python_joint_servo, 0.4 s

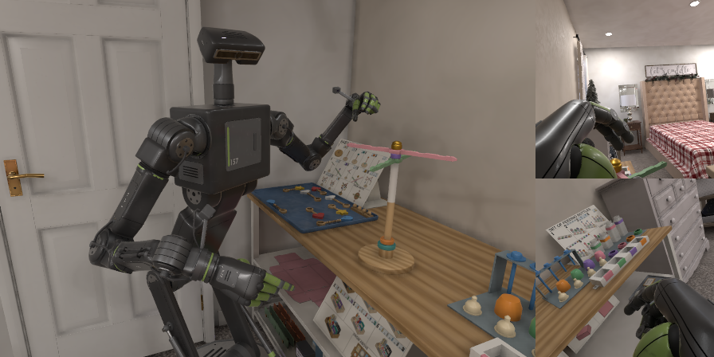R joints -17 29 23 120 81 -57 23, 397 -254 972, 19 85 -49, 98 -19 4, 47, tips 15 4 125, 16 89 126, 6 43 74, -10 40 66, -21 39 60. L joints -3 55 60 107 133 -83 -3, 301 383 1273, 21 -83 -52, -69 25 -68, 38, tips 15 -20 124, 24 -74 125, 6 -73 126, -10 -40 66, -21 -39 59. Torso joints 475. Base. Camera 786 -805 1383, -57 77 -27, 80 60 0
right.servo_j([-0.300, 0.510, 0.401, 2.097, 1.412, -1.000, 0.404])
right.gripper.move(0.047)
right.move_thumb(0.015, 0.004, 0.125)
right.move_index(0.016, 0.089, 0.126)
right.move_middle(0.006, 0.043, 0.074)
right.move_ring(-0.010, 0.040, 0.066)
right.move_little(-0.021, 0.039, 0.060)
left.servo_j([-0.057, 0.961, 1.040, 1.864, 2.322, -1.456, -0.058])
left.gripper.move(0.038)
left.move_thumb(0.015, -0.020, 0.124)
left.move_index(0.024, -0.074, 0.125)
left.move_middle(0.006, -0.073, 0.126)
left.move_ring(-0.010, -0.040, 0.066)
left.move_little(-0.021, -0.039, 0.059)
torso.move(0.475)
base.move(0.000, 0.000, 0.000)

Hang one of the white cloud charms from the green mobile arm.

right.servo_j([-0.301, 0.509, 0.402, 2.099, 1.413, -1.000, 0.404])
right.move_thumb(0.016, 0.004, 0.125)
right.move_index(0.015, 0.089, 0.126)
right.move_ring(-0.010, 0.040, 0.065)
left.servo_j([-0.136, 0.874, 1.172, 1.903, 2.241, -1.493, -0.005])
left.gripper.move(0.029)
left.move_thumb(0.015, -0.024, 0.125)
left.move_index(0.024, -0.069, 0.125)
left.move_middle(0.006, -0.067, 0.126)
